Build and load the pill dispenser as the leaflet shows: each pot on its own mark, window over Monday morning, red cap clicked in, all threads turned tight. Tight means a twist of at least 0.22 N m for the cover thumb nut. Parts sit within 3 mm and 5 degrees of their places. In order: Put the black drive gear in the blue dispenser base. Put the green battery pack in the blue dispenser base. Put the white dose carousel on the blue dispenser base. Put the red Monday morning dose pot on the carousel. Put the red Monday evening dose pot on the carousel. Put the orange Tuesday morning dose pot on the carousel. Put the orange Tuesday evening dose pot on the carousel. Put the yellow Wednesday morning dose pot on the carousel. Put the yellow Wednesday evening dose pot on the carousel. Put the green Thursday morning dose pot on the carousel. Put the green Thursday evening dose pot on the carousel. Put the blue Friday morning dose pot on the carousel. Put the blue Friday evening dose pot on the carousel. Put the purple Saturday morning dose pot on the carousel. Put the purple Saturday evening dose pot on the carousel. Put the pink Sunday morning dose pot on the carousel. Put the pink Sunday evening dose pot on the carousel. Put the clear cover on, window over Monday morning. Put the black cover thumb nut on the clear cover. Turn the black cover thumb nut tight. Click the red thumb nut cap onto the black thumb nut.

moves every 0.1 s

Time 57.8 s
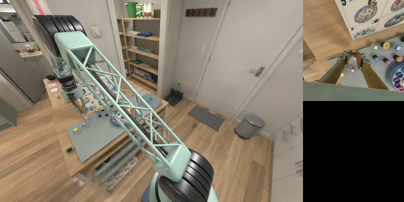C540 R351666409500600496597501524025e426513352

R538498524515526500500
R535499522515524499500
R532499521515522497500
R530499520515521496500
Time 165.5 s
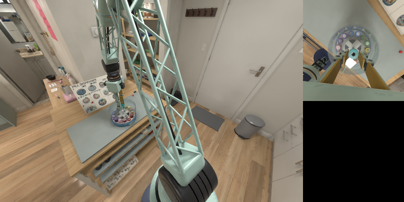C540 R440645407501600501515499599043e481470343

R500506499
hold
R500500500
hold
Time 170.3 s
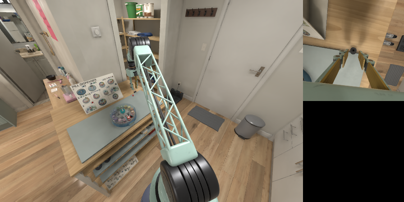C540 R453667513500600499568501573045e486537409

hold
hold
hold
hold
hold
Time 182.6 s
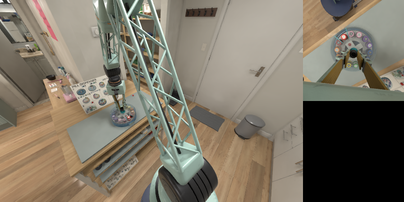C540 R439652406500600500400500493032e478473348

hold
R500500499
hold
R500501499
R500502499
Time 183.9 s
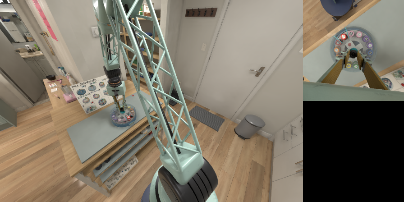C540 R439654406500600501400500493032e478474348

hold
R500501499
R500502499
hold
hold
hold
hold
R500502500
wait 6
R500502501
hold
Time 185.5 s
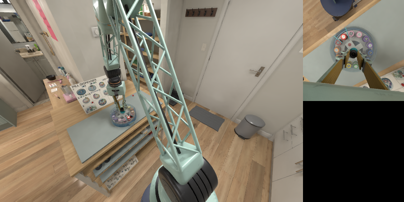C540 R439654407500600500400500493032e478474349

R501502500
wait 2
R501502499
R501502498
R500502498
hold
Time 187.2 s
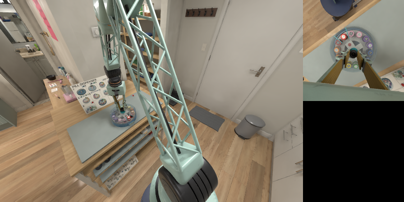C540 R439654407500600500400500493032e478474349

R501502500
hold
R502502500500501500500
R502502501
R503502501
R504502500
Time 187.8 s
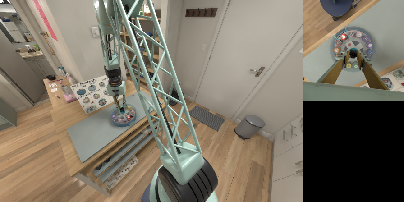C540 R439654407500600500400500494032e478474349

R500500500
hold
hold
hold
hold
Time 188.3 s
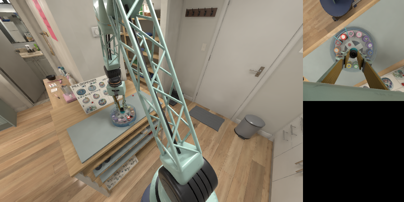C540 R439654406500600500400500494032e478474349

R501500501500517500500
R501500501500534500500
R501500501500540500500
R501500500500541500500
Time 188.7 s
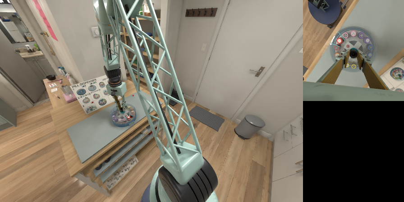C540 R439654406500600500405500532032e478474349

R501500500500541500500
R501500500500541500500
R501500500500542500500
R501500500500542500500
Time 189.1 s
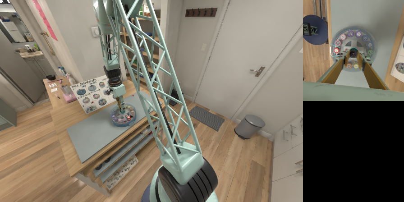C540 R439654406500600500441500581032e478474349

R501500500500541500500
R502500500500541500500
R502500500500541500500
R502500500500541500500
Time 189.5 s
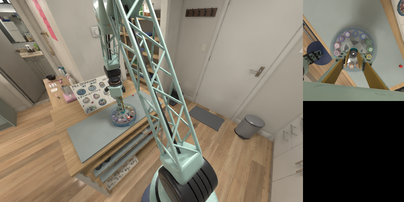C540 R439654407500600500497500600032e478474349

R501500499500541500500
R501500499500541500500
R502500499500541500500
R502500499500542500500
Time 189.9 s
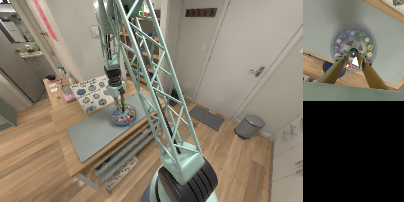C540 R439654407500600500554500584032e478474349

R501500499500542500500
R501500499500541500500
R501500499500541500500
R501500499500541500500
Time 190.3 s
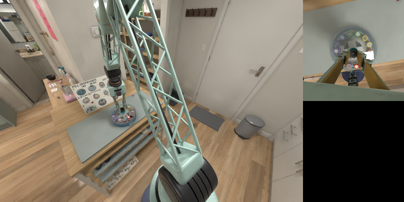C540 R439654407500600500593500538032e478474349

R501500499500541500500
R501500499500541500500
R501500499500541500500
R501500499500542500500
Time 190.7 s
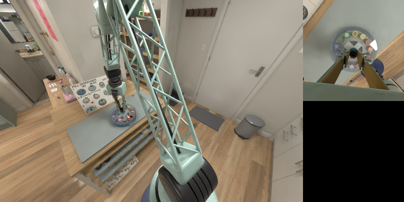C540 R439654407500600501598500478032e478474349

R500500499500542500500
R500500499500541501500
R500500499500541501500
R500500499500541501500
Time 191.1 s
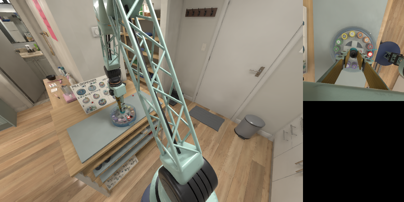C540 R439654407500600501567500426032e478474349

R500500499500541501500
R500500499500541501500
R500500499500541501500
R500500499500541501500
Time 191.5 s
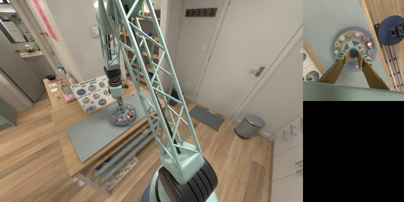C540 R439654407500600500513500401032e478474349

R500500499500541501500
R500500500500541500500
R500500500500541500500
R500500500500540501500
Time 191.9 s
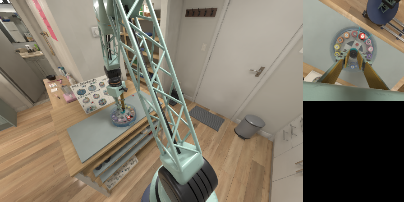C540 R440654407500600500454500411032e478474349

R500500500500530501500
R500500500500514500500
hold
hold
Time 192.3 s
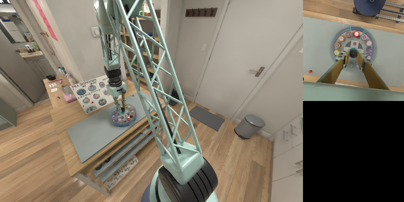C540 R439654406500600500432500427032e478474349

R500500500500500500510
hold
hold
hold
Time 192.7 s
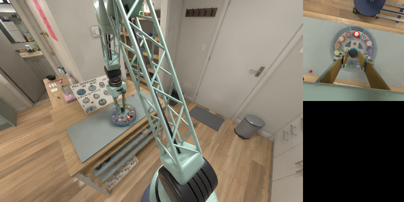C540 R439654406500600500432500427042e478474349

hold
R500500500500489500500
R500500500500473500500
R500500500500462500500
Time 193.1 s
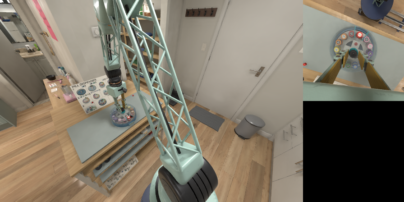C540 R439654406500600500452500412042e478474349

R500500500500458500500
R500500500500458500500
R500500500500458500500
R500500500500459500500
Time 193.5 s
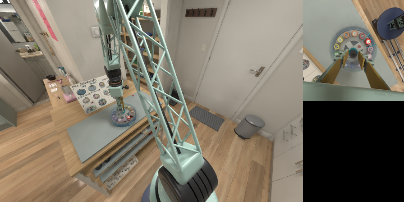C540 R439654406499600500513500401042e478474349

R500500500500459500500
R500500500500458499500
R500500500501458499500
R500501500500459500500
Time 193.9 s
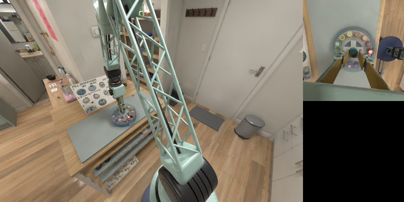C540 R439654406500600501568500427042e478474349

R500500500500459500500
R500500501500458500500
R500500499500459500500
R500500500500459500500
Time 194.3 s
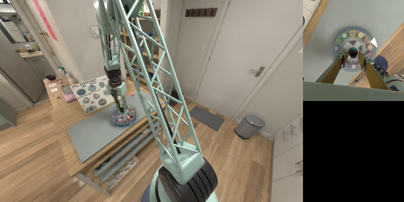C540 R439654406500600500598500480042e478474349

R500500500500459500500
R500500500500459500500
R500500500500459500500
R500500500500458500500
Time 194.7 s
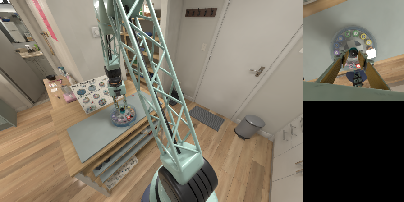C540 R439654406500600500591500541042e478474349

R500500500500458500500
R500500500500459500500
R500500500501459500500
R500500500501459500500
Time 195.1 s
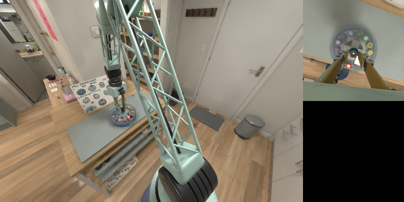C540 R439654406499600500550500586042e478474349

R500500500500459499500
R500500501500458499500
R500500500500458500500
R500500499500459500500
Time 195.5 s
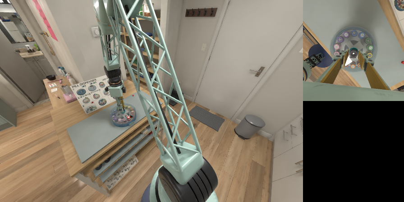C540 R439654407500600500490500600042e478474349

R500500500500459500500
R500500500500459500500
R501500500500459500500
R500500500500459500500
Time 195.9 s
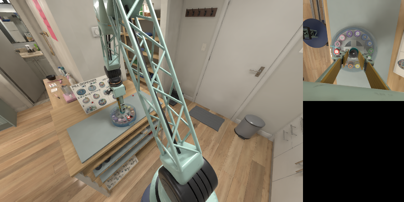C540 R439654406500600500434500576042e478474349

R500500500500458500500
R500500500500462500500
R500500500500478500500
R500500500500493500500
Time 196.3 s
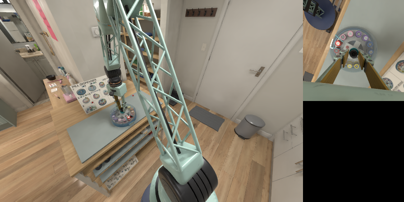C540 R439654406500600500409500541042e478474349

hold
R500500500500501500487
hold
hold
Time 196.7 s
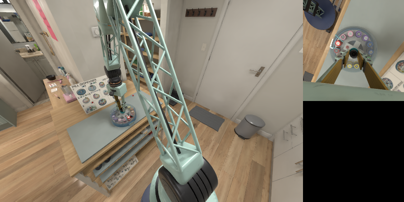C540 R439654407500600500409500541033e478474349

hold
hold
hold
R500500500500504500495
R500500500500518500500
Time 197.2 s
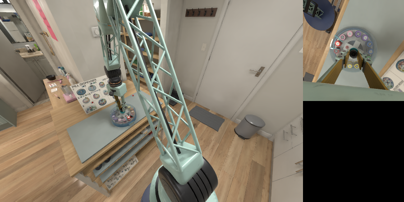C540 R439654407500600500411500546033e478474349

R500500500500534500500
R501500500500541500500
R501500500500541500500
R500500500500541500500
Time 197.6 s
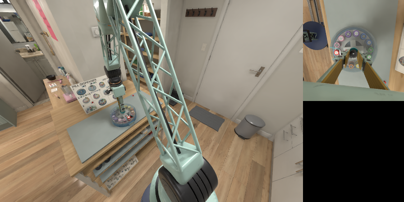C540 R439654407500600500452500588033e478474349

R500500500500542500500
R501500500500542500500
R501500500500542500500
R501500500500541500500
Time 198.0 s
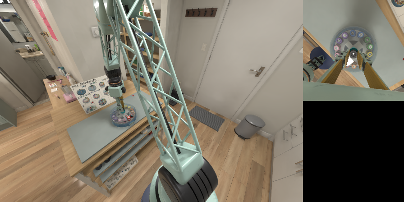C540 R439654407500600500513500599033e478474349

R501500499500541500500
R501500499500541500500
R501500499500542500500
R501500500500542500500
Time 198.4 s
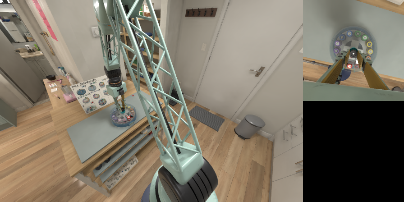C540 R439654407500600500568500573033e478474349

R501500499500541500500
R501500499500541500500
R501500499500541500500
R501500499500541500500
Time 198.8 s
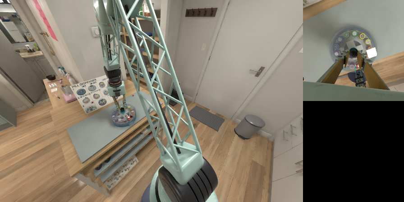C540 R439654407500600501598500521033e478474349

R500500499499541500500
R500500499499542501500
R501500499500542501500
R501500499500542500500
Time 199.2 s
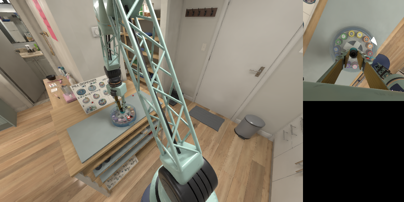C540 R439654407500600501591500459033e478474349

R500500499500541500500
R500500499500541501500
R500500499500541501500
R500500500499541501500
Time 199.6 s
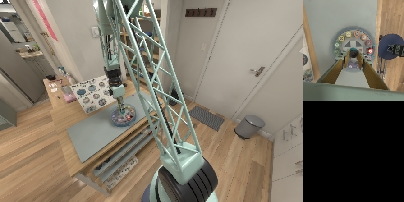C540 R439654407500600500551500414033e478474349

R500500500500542501500
R500500500500542500500
R500500500500541500500
R500500500500541500500
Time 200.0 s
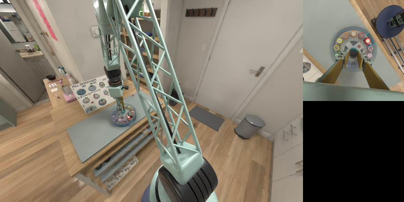C540 R439654407500600500492500400033e478474349

R500500500500542500500
R500500500500542500500
R500500500500541501500
R500500500500531501500
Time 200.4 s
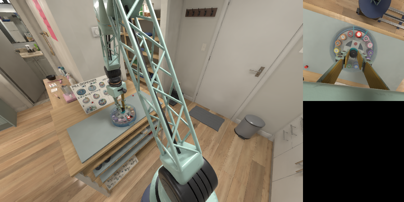C540 R439655407500600500436500423033e478474349

R500500500500514500500
hold
hold
R500500500500500500510
R500500500500500500509
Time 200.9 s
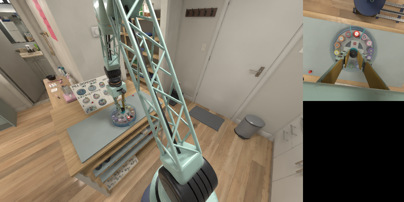C540 R439655407500600500431500427033e478474349

hold
hold
R500500500500496500500
R500500500500481500500
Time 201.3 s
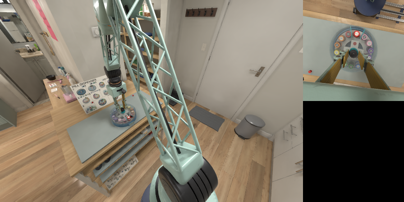C540 R439655407500600500433500426042e478474349

R500500500500466500500
R500500500500459500500
R500500500500458500500
R500500500500459500500
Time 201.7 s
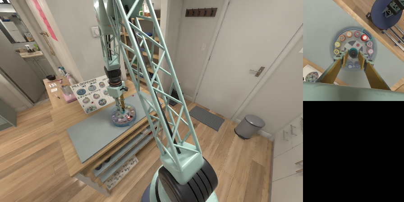C540 R439655407500600500482500402042e478474349

R500500500500459500500
R500500500500458500500
R500500500500458500500
R500500500500459500500
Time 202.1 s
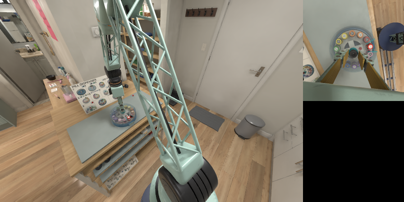C540 R439655407499600500543500410042e478474349

R500500500500459500500
R500500500500459499500
R500500500500458499500
R500500500500459500500
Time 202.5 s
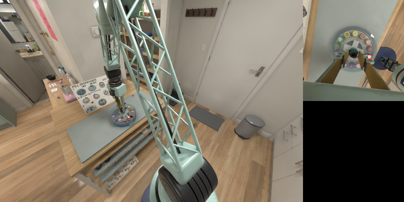C540 R439655407500600500587500452042e478474349

R501500500500459500500
R500500500500459500500
R500500500500458500500
R500500500500458500500
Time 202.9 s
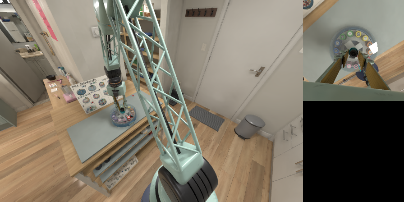C540 R439655407500600500599500512042e478474349

R500500500500459500500
R500500500500459500500
R500500500500459500500
R500500500500459500500
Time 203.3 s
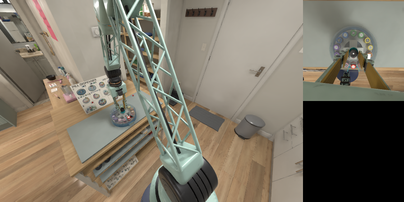C540 R439655407500600500574500567042e478474349

R500500500501459500500
R500500500501459500500
R500500500500458500500
R500500500500458500500
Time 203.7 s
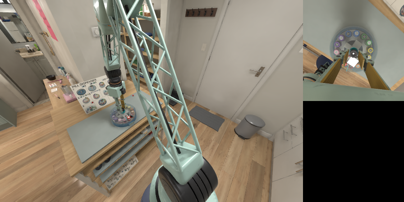C540 R439655407500600500521500598042e478474349

R500500500500459500500
R500500500500459500500
R500501500500459500500
R500500500500459500500
